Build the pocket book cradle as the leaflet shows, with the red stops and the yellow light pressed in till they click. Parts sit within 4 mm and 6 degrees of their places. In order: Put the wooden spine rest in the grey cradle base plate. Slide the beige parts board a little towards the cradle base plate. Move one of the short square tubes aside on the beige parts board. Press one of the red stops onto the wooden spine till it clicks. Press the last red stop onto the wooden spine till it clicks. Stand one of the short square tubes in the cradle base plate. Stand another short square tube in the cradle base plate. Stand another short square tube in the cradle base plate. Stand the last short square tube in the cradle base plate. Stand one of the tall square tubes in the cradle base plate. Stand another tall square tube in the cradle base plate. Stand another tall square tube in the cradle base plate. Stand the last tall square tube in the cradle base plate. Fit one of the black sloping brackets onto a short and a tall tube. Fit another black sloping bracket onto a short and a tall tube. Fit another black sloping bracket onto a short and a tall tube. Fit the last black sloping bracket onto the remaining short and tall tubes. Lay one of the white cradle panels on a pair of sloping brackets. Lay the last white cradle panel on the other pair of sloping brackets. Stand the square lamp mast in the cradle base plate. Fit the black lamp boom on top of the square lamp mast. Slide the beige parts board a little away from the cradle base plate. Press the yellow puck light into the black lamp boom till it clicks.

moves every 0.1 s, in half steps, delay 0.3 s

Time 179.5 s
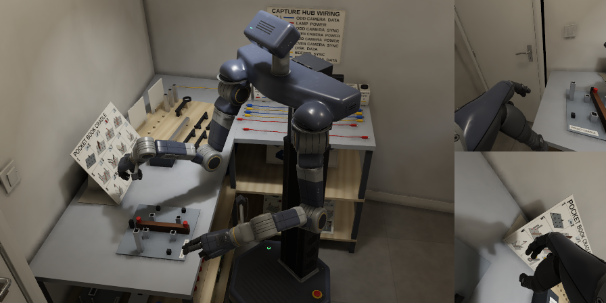C536 R389774589508593536402501519038t515520624i524573625m507573625r490540566l478539560e467765602 L466764482455580539586528543096t515512623i523394624m506394625r490460566l479461560e559772518

R488500606506502499500
R490500606506502499500
R492500605508504500500
R492498607508504500500
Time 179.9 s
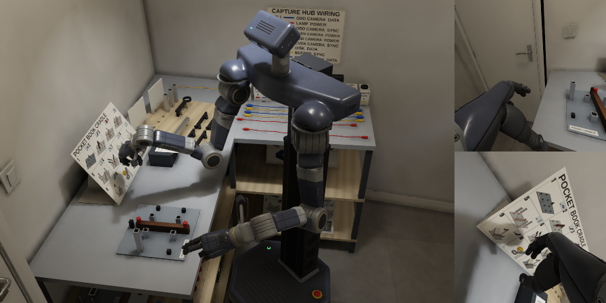C536 R386774612510591539402501522038t515520624i524573625m507573625r490540566l478539560e468767609 L466764483455580539586528543096t515512623i523394624m506394625r490460566l479461560e559772518

R494498607506502499500
R496500607506502499500
R500500606506502499500
R502500606506502499500
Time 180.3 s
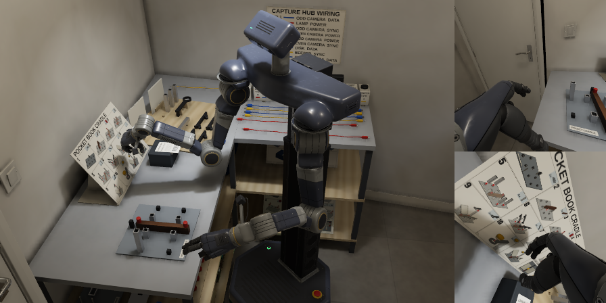C536 R384774632512590543403501524038t515520624i524573625m507573625r490540566l478539560e469768614 L466764483455580539586528543096t515512623i523394624m506394625r490460566l479461560e559772518

R502498607508504498500
R502498607508504498500
R504498605506502501500
R508500604506502501500
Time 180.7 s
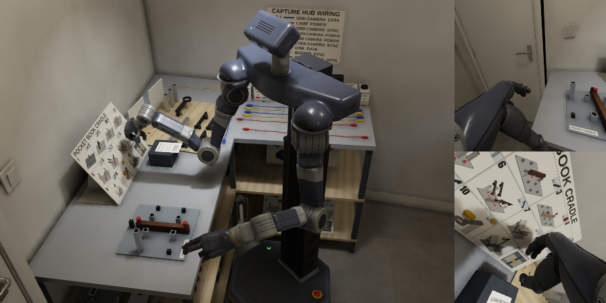C536 R384774659514587547403502525038t515520624i524573625m507573625r490540566l478539560e467768619 L466764483455580538586528543096t515512623i523394624m506394625r490460566l479461560e559772518

R510500606506502499500
R512498606506504499500
R512498606508504500500
R514500605508502500500
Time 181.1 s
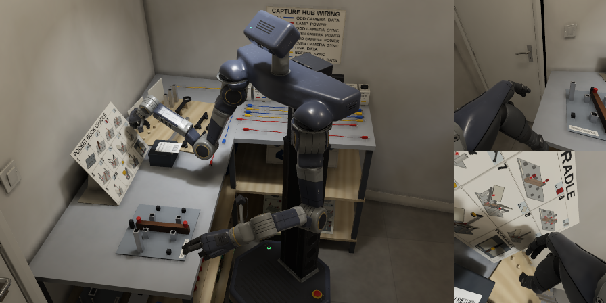C536 R385774682516585551404502528038t515520624i524573625m507573625r490540566l478539560e463766624 L466764483455580538586528543096t515512623i523394624m506394625r490460566l479461560e559772518

R516500605506502499500
R516498605506502499500
R516498605508502498500
R516498605508504500500
